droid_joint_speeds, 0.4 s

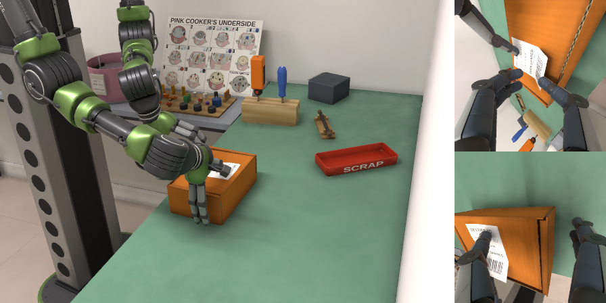R joints 4 17 61 62 -89 71, 552 -106 67, 4 38 -92, 9 -92 -38, 126, tips 0 -74 146, 12 74 147, -12 74 147. L joints -49 8 86 -12 -103 61, 458 -32 125, 66 34 -67, -71 -1 -71, 24, tips 0 21 146, 12 -20 146, -12 -20 146. Torso joints 763. Base. Camera 1091 -875 696, -47 74 -48, 86 51 -5

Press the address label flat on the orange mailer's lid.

[0.00, -0.04, 0.15, 0.00, -0.05, 0.09, 0.09, 0.000, 0.000, 0.000, 0.000, 0.000, 0.000, 0.000, 0.000, 0.000, -0.01, -0.08, 0.18, 0.00, -0.10, -0.01, 0.73, 0.000, 0.020, 0.000, 0.000, -0.017, 0.000, 0.000, -0.017, 0.000, 0.000, 0.000, 0.000, 0.000]
